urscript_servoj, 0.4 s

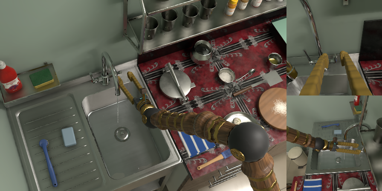R joints -24 33 111 -145 35 -24, 1033 335 959, 92 5 -38, 7 -100 3, 40. Camera 211 693 2584, 39 -22 -90, -39 -92 6
servoj([-0.4191, 0.5770, 1.9312, -2.5251, 0.6103, -0.4161])
rq_move(183)

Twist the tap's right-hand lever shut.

servoj([-0.4084, 0.6108, 1.8935, -2.5402, 0.6030, -0.4088])
